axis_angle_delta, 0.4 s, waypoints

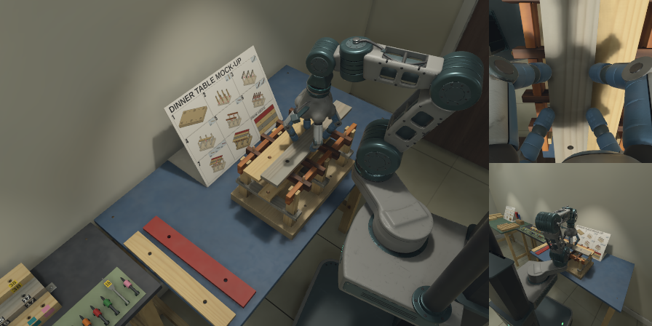R 372 -102 1065, 0 0 -100, 55 -83 0, 67, tips 0 -43 157, 43 0 157, 0 43 157, -43 0 157. Base. Camera 162 686 1881, 30 -57 -76, -88 -47 0

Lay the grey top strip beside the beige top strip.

position: 0.1 0.0 -0.9; rotation: 0.00 0.00 -1.00 0.5; gripper: 5.2; thumb: 0.0 0.9 -0.2; index: -1.4 0.0 -0.4; middle: 0.0 -1.3 -0.4; ring: 1.4 0.0 -0.4
base: 0.0 0.0 0.0
